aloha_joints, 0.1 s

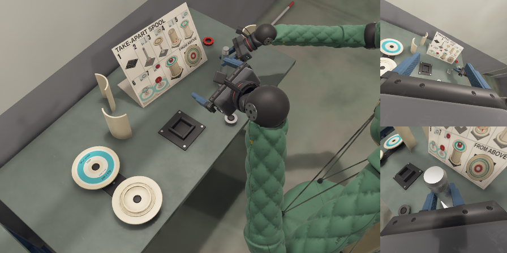R joints 20 33 -38 108 -142 47 1, 771 -92 158, 61 54 -58, 67 -75 0, 31. L joints 16 42 20 144 64 -89 -144, 582 365 599, 81 -37 -46, -22 -91 34, 110. Torso joints 870. Camera 326 867 1258, 29 -45 -84, -84 -54 -1
[0.278, 0.733, 0.348, 2.516, 1.111, -1.554, -2.522, 1.00, 0.347, 0.582, -0.662, 1.886, -2.473, 0.816, 0.010, 0.28, 0.870]

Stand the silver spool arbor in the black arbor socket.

[0.278, 0.733, 0.349, 2.516, 1.111, -1.555, -2.522, 1.00, 0.349, 0.584, -0.660, 1.893, -2.472, 0.823, 0.014, 0.00, 0.871]
